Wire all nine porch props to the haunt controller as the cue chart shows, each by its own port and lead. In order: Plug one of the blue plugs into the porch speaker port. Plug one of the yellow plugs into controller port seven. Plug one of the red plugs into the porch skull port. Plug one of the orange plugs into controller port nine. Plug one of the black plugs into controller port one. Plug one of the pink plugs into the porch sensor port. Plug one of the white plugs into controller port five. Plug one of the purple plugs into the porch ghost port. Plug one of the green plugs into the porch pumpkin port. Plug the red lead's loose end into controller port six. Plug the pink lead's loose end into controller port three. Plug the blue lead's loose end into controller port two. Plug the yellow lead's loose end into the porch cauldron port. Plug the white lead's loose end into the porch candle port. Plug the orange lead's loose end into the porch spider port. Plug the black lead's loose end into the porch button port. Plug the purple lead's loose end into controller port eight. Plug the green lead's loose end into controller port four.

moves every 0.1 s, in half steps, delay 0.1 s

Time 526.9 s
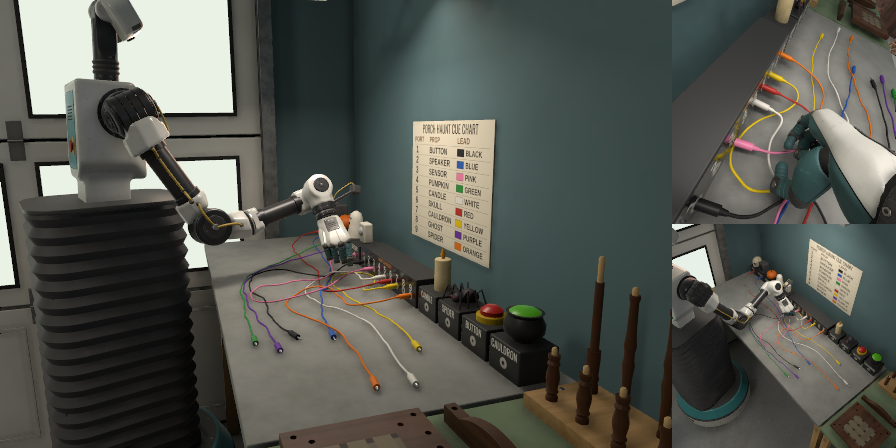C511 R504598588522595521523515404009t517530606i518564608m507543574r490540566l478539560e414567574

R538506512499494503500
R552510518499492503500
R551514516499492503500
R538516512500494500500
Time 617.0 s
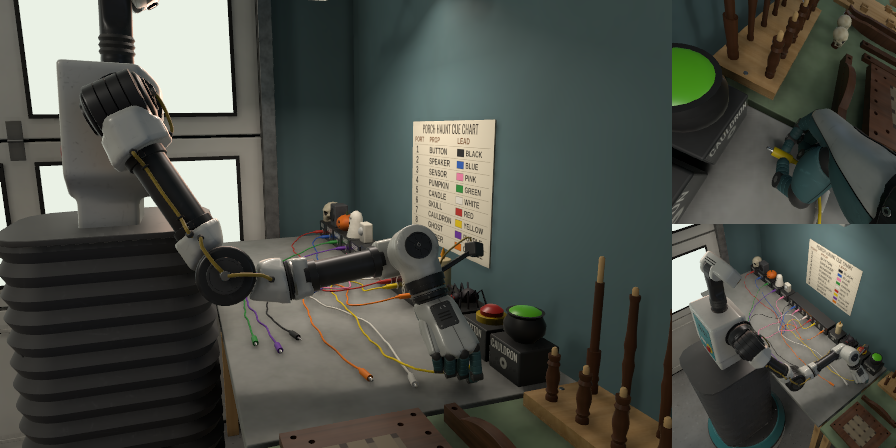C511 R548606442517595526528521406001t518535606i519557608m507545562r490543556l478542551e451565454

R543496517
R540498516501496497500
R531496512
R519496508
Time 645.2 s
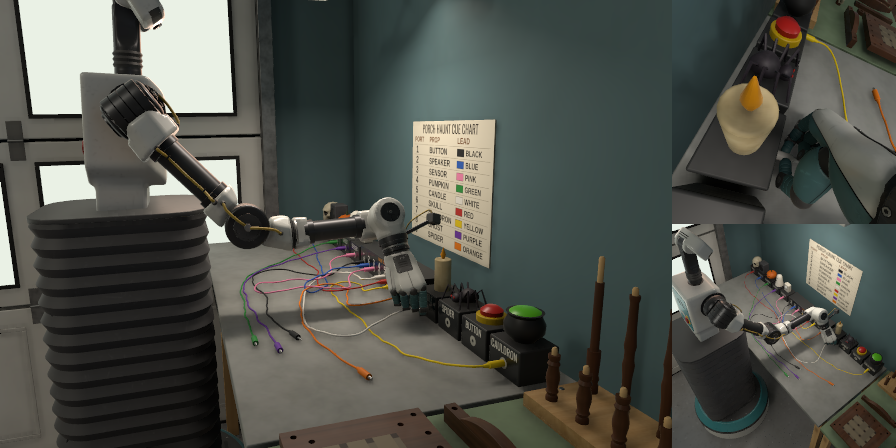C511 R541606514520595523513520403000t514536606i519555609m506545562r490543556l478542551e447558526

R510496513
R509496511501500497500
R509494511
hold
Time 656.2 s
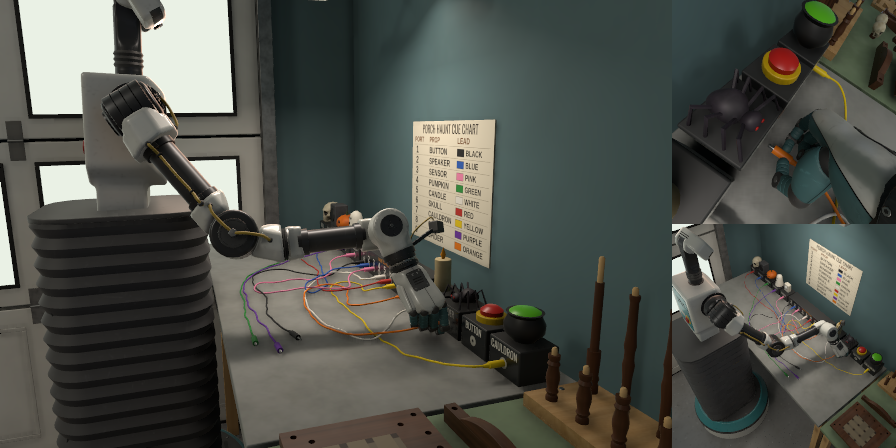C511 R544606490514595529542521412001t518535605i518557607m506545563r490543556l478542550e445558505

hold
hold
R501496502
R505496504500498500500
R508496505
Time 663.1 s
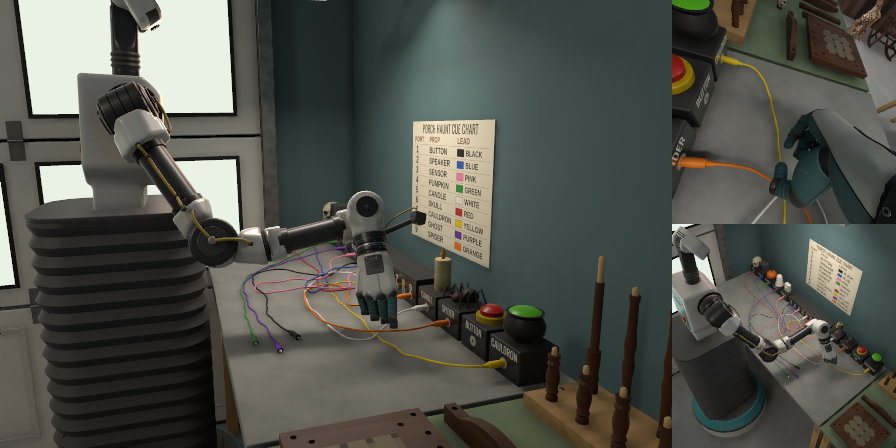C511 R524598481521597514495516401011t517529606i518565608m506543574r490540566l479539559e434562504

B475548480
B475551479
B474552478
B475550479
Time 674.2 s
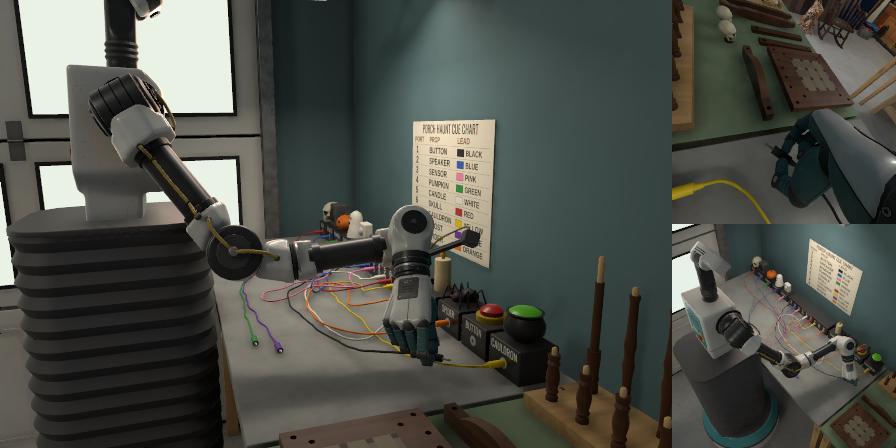C511 R534597438523597495462505407002t518534607i519557608m507545562r490543556l478542551e452559470

R497496502500498500500
R488496512504490500500
R481498523509478499500
R474498530511470498500
R471498534513466499500
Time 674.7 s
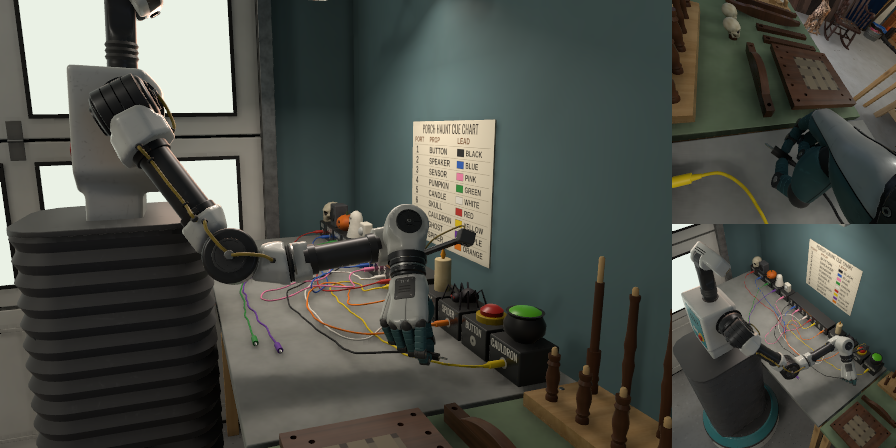C511 R532598440523597499468507405002t518534607i519557608m507545562r490543556l478542551e449561468

R470498536515464498500
R474500539513464499500
R483502543512462500500
R500504547510462501500
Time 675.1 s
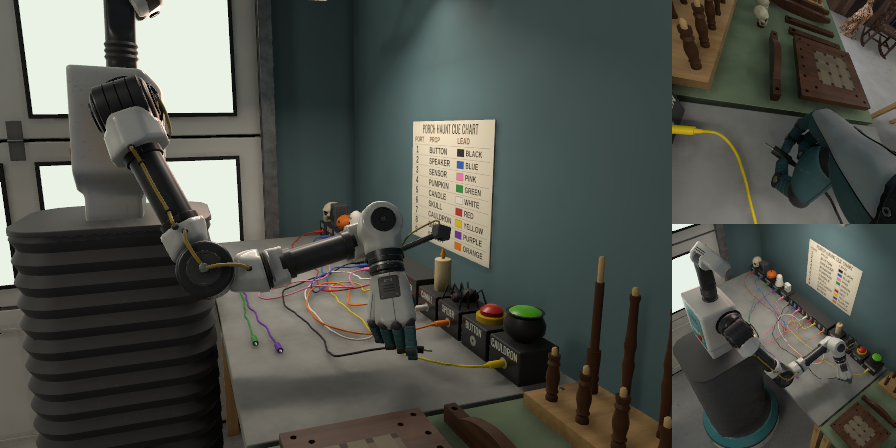C511 R527598446523597512488515402002t518534607i519557608m507545562r490543556l478542551e439566463

R523508554507462500500
R542512559504464500500
R552516555502468499500
R551520546500474500500
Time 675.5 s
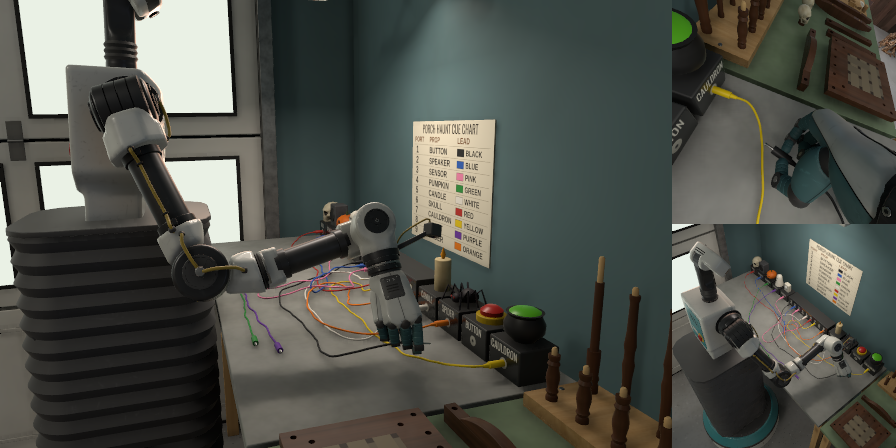C511 R530600457517596524516521404002t518534607i519557608m507545562r490543556l478542551e438567467

R540524532499484498500t502507496i501494496
R529520518t502508496i501493496
R514512508t501509495i501492495
Rt501505498i501495498
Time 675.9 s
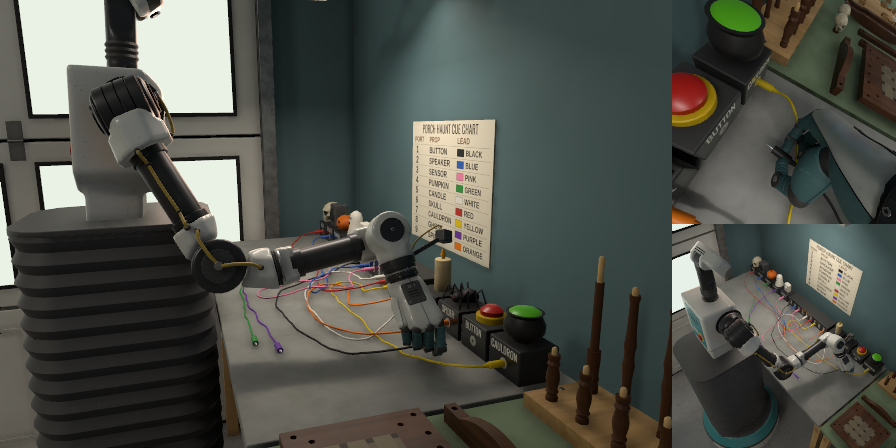C511 R538605464514596525528521406001t519535606i519556608m507545562r490543556l478542551e444566474

R498498501500500500500
hold
Ri500495497
hold
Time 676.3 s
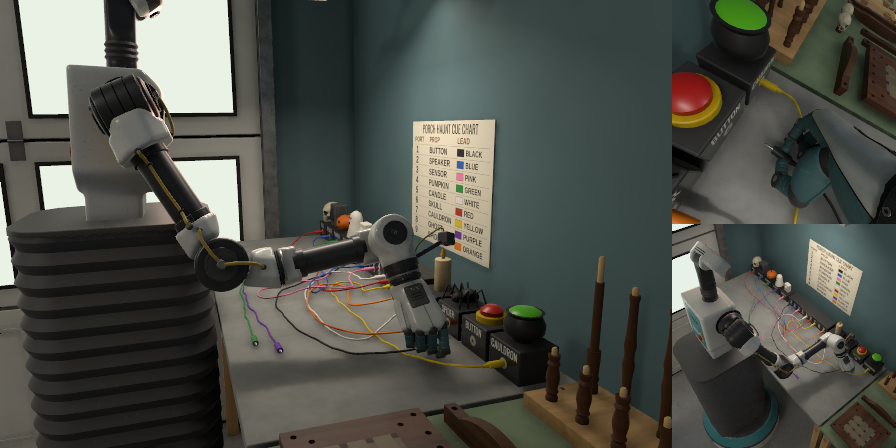C511 R539606464514596525528521406002t519535606i519557608m507545562r490543556l478542551e445566475

R509496504500494500500
R527496510502484499500
R540496513502478499500
R542498512502478499500
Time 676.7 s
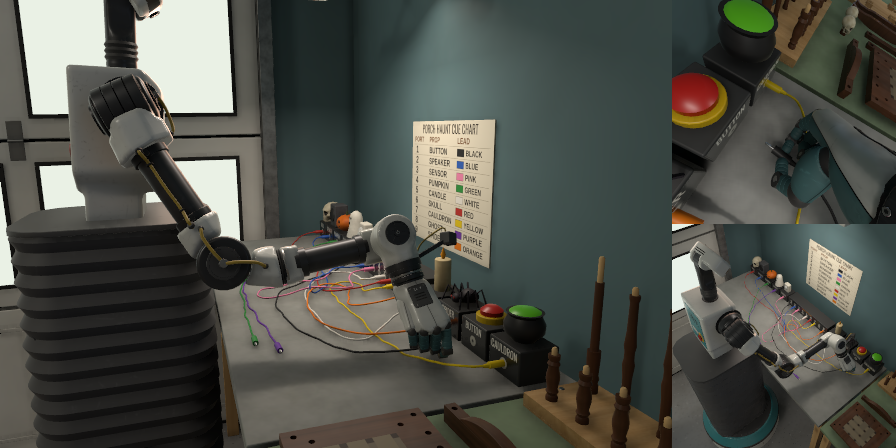C511 R542606465513596526532521408002t519535606i518557608m507545562r490543556l478542551e446565475

R534498510499484498500
R524496509
R516494507
hold
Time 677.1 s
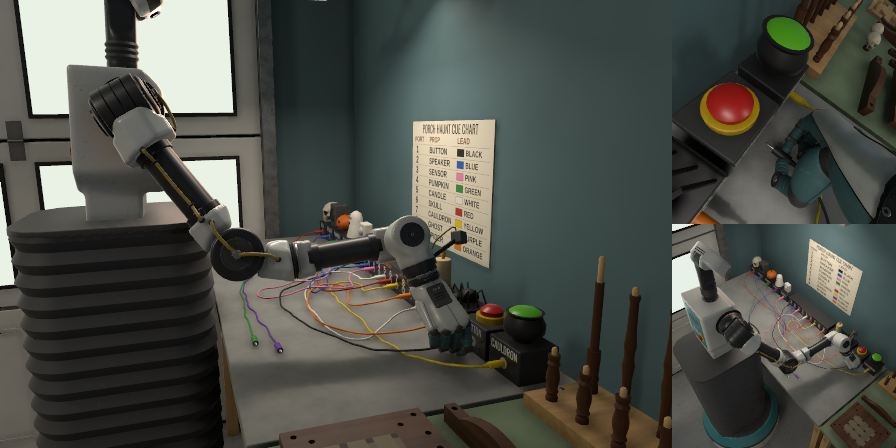C511 R548606467511595528542521412002t519534606i518557608m507545562r490543556l478542551e452561478

R501496502
hold
hold
R501496502502496499500
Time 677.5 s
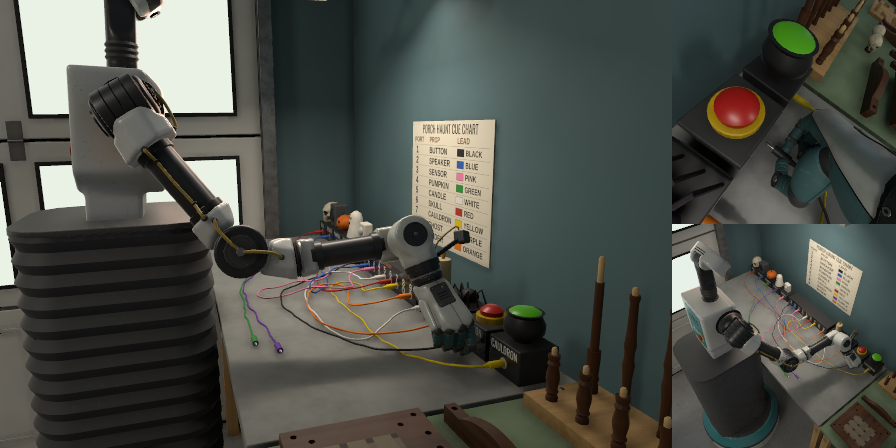C511 R550606468511595528543521412002t519534606i518557608m507545562r490543556l478542551e453560478

R504496502502492499500
R505496501
R507496503500496500500
R509496504
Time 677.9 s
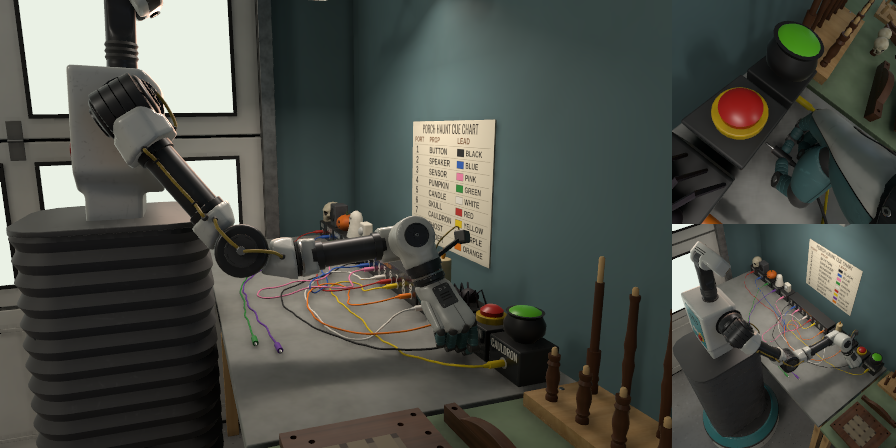C511 R551606468510595529546521414002t519534606i518557608m507545562r490543556l478542551e453560478

R508496505
Rt500506497
R502496503t500507497i501494497
Rt501508496i502492496
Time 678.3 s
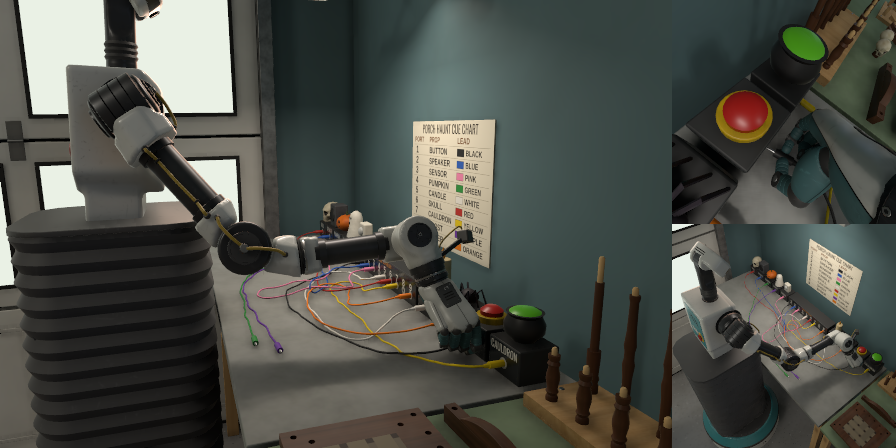C511 R552606468510595529546522414001t518535606i518556608m507545562r490543556l478542551e455559479

Rt501509496i502491495
Rt501510495i502490494
Rt502511494i502489493
hold
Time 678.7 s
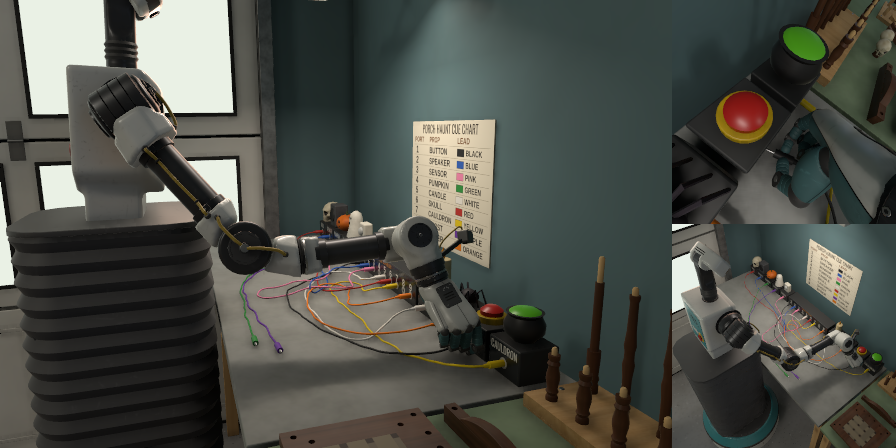C511 R552606468510595529546522414001t518535606i520556608m507545562r490543556l478542551e455559479

R499494503t502512494i500488493
hold
Rt503509496i498491495
R493496500t503510495
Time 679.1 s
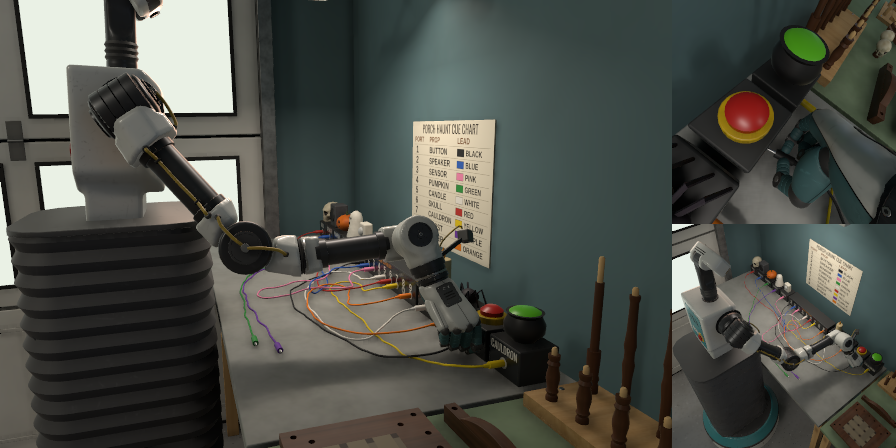C511 R553606468510595529546522414000t517535606i518556608m507545562r490543556l478542551e455559479

R482498497t503511495i502490494
R470494492t502510495i501491494
R462490490t501506497i501494496
R455484492497502499500i501495497
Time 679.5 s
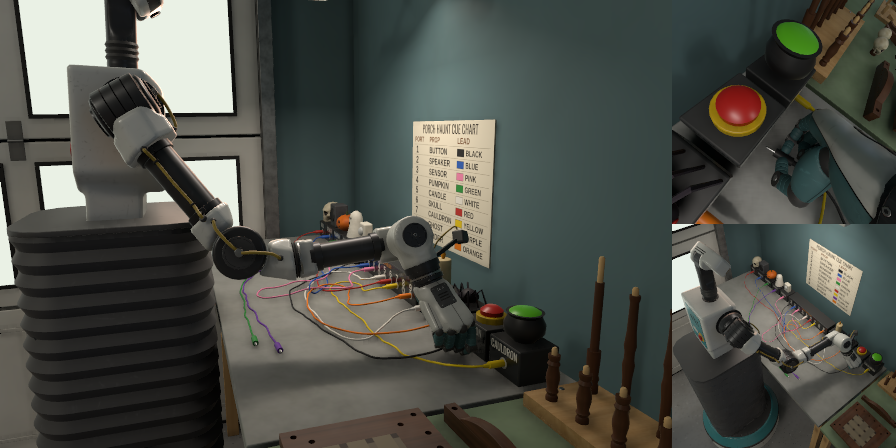C511 R550606468510595529546522414000t519535606i518556608m507545562r490543556l478542551e452561477

R449484496493506497500
R448486506487514494500
R450492518480520491500i501494497
R455498527478522490500t500507497i501493496
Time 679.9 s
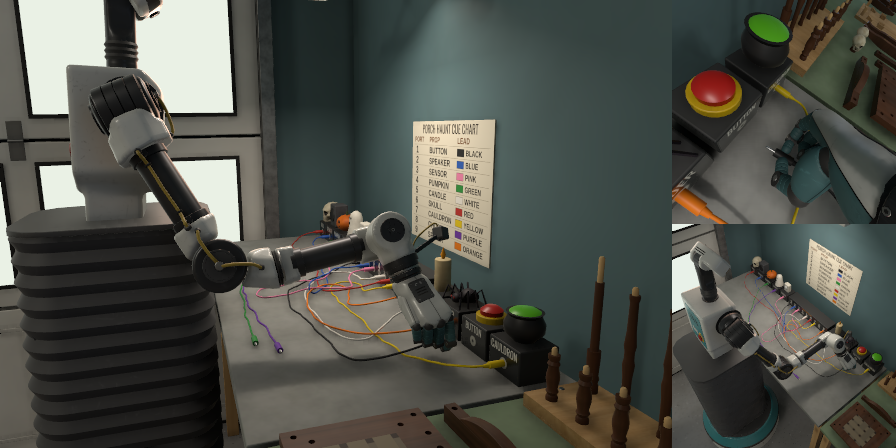C511 R540604466514596523541515410001t519535606i518556608m507545562r490543556l478542551e444566475

R463504527478522490500t501509496i502492495
R478510522483518491500t501510495i502491494
R498518515t500506497i501494497
R511522510496504498500
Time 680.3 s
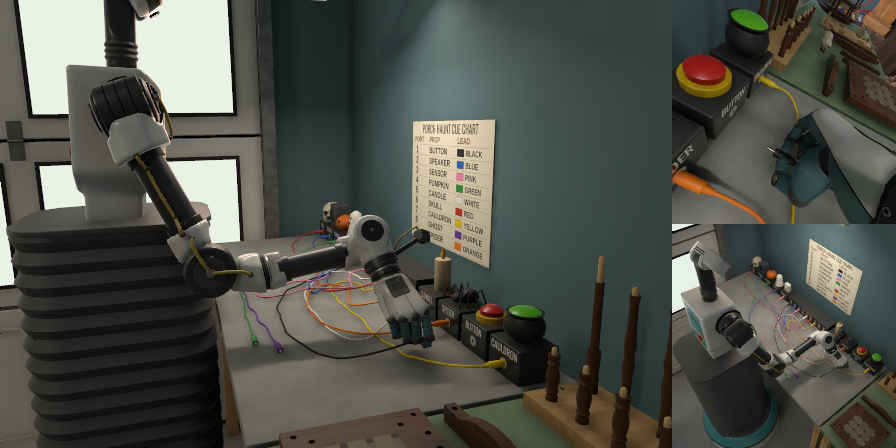C511 R535605471523597508529501404000t519535606i519556608m507545562r490543556l478542551e437571483

R516520507t500505497
R513516506
R513510506
R508506505
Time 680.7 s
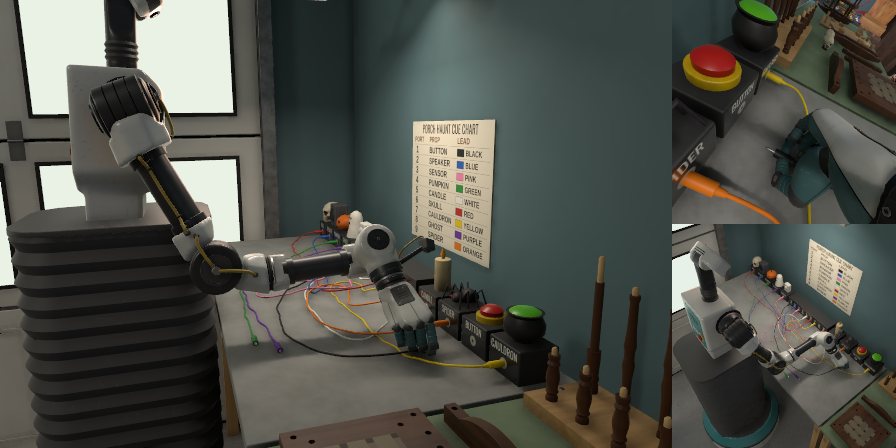C511 R538610472523597507529500404001t518535606i519556608m507545562r490543556l478542551e438570486

Rt501506498
Rt501508497i501493496
Rt501509496i502492495
Rt501510496i502491495
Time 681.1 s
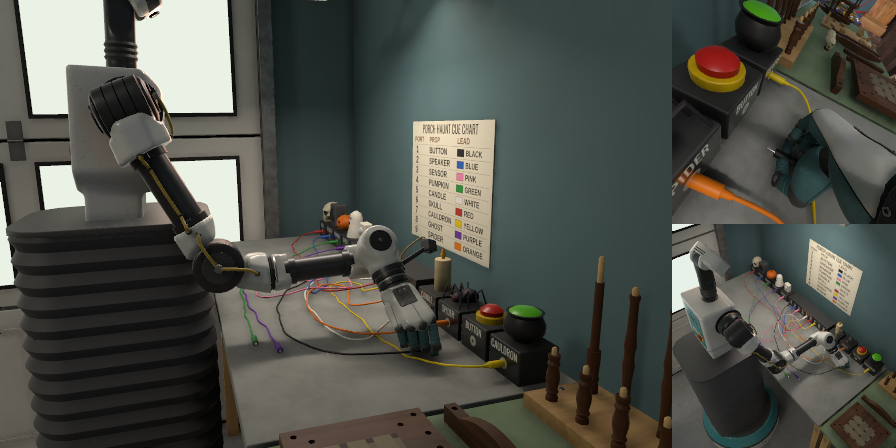C511 R539610472523597507529500404001t518535606i519556608m507545562r490543556l478542551e440569487

Rt501508497i502493496
Rt500503499i500497499
Rt500499500i499501500
Rt500496501i499503500
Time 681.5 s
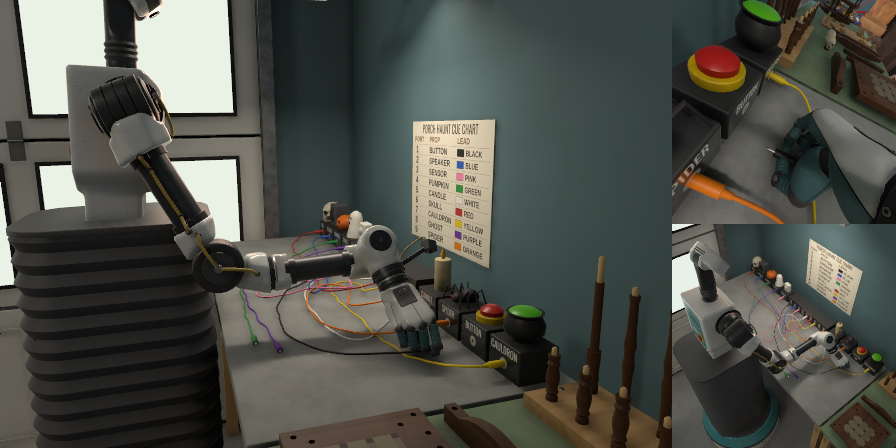C511 R539610472523597507529500404001t519535606i519556608m507545562r490543556l478542551e440569487

Rt500494501i499505500
Rt499493500i498508500m500499505r500498504l501498502
Rt499494500i499507500m500499506r500499504l501497503
Ri499505500m500500506r500498507l500499504
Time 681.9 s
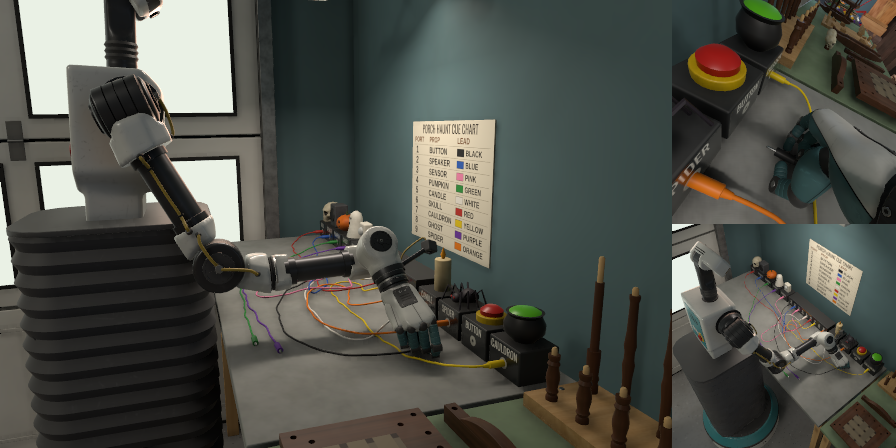C511 R539611472523597507529500404010t518529606i518563608m507545565r490542558l479540552e440569487

R498498501t499497501m500500506l500499503
R498500501t499500500i500499499m500499506r500499505l500500505
R496502500t500506499i501494498m500499502r500500501l501500502
Rt501510497i502490496m500500497r500501498l501501499
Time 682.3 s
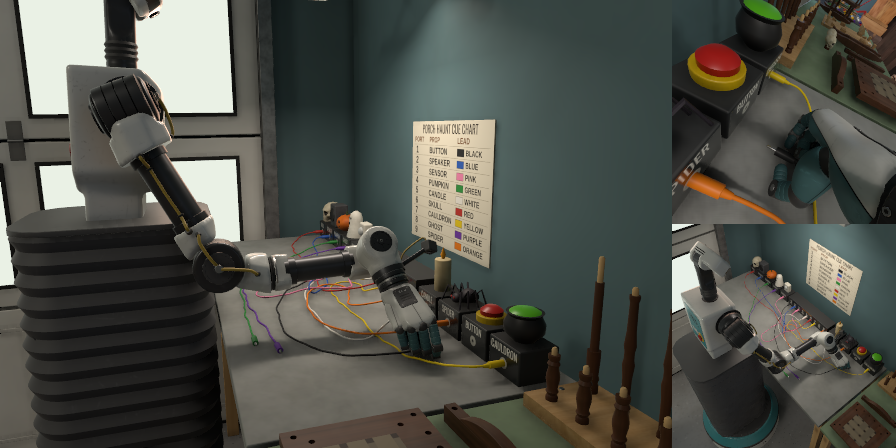C511 R539611472523597507529500404013t518526606i517566607m507544572r490540564l478539557e440569487

Rt501511497i502490496m500500497r500500497
Rt500508498m500500497r500500497l501500498
Rt499495503i498508504m500500502r500500502l500500502
Rt499493504i498509505r500501503l500500502
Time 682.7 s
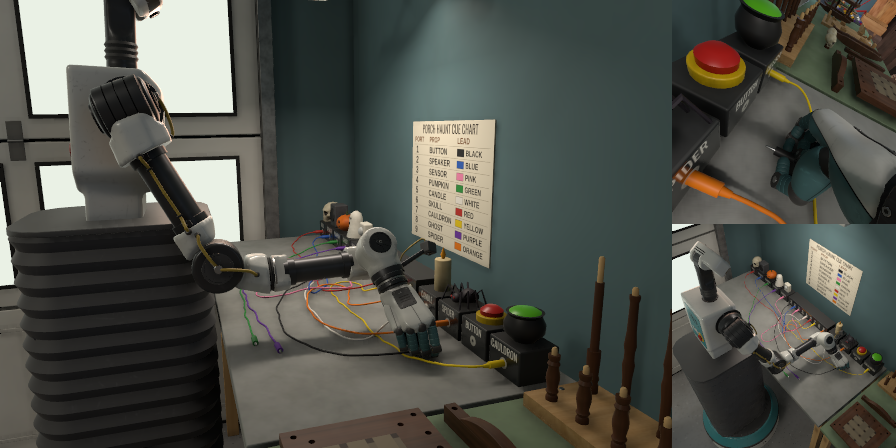C511 R538611472523597507529500404000t518535604i519558605m507544569r490540562l479540555e439569487

Rt499492504i498509504
Rt499501500i500497500m500500502r500500501l500499502
Rt500508497i501490496m500500499r500500498l500500499
Rt501512495i503487494m500500497r500500497l500500498
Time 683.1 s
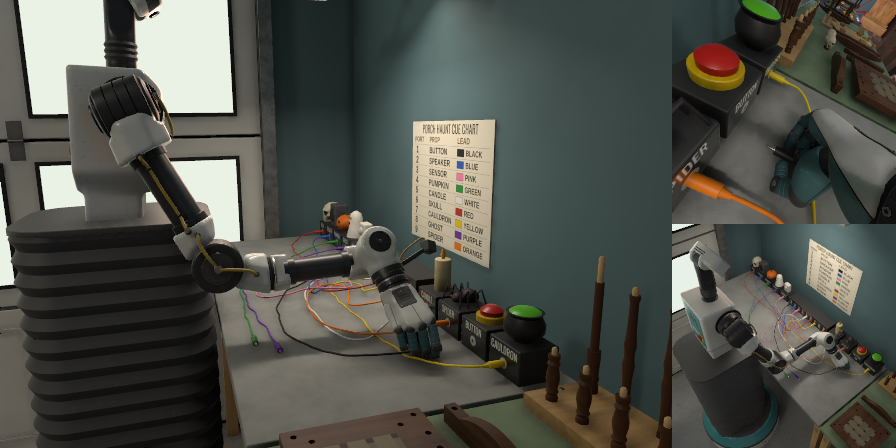C511 R538611472523597507529500404006t518532606i518562607m507544573r490541565l479539558e439569487

Ri502491496l501501497
R498492501t501508497m500500497r500500497l501501498
R498482501m500500497l501501498
R498472501t501507498m500500497r500500497l500500498
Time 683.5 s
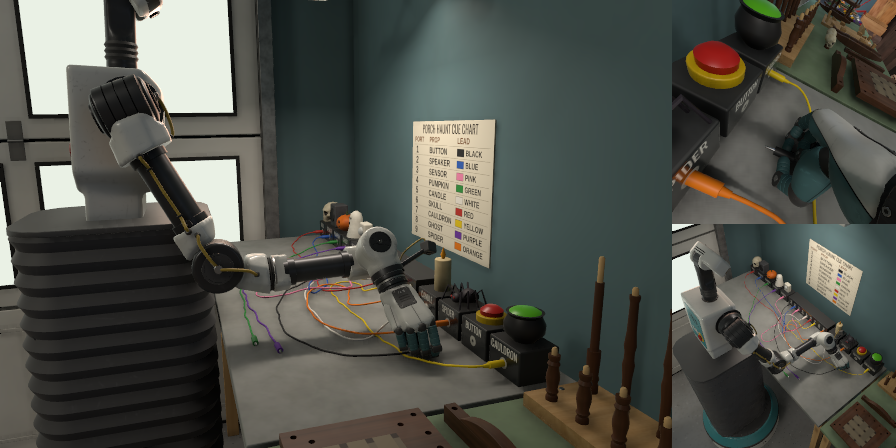C511 R538611472523597507529500404000t518536604i519558606m507544569r490541562l479540555e439569487

R498464501t500503499i500496499m500500497l500500498
R500468496503500501500t500502499m500500497r500501497l500500498
R503472486511500503500m500500497l500501498
R506480475517500506500t501504498m500501498r499501498
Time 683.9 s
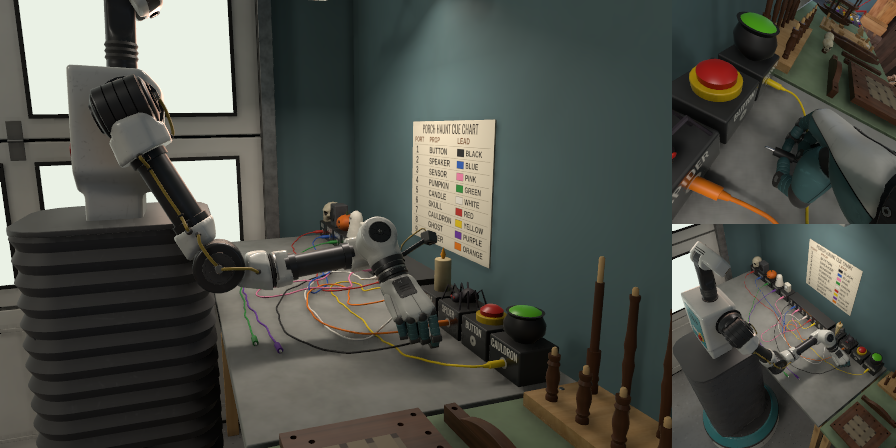C511 R538605471522597508529501404000t518535605i519558607m507544564r490542558l479541552e440569486

R510484466525500506500
R510496466526500508500
R507506473519500505500
R502510487511500503500r500501499
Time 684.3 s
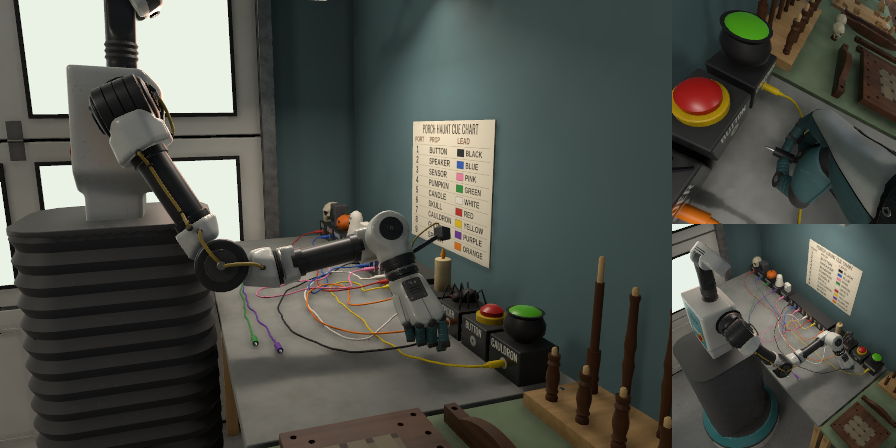C511 R540604466518596523528518406001t518535605i519558607m507545563r490542557l478541551e444566478

R498506497
hold
hold
R515498505501498497500
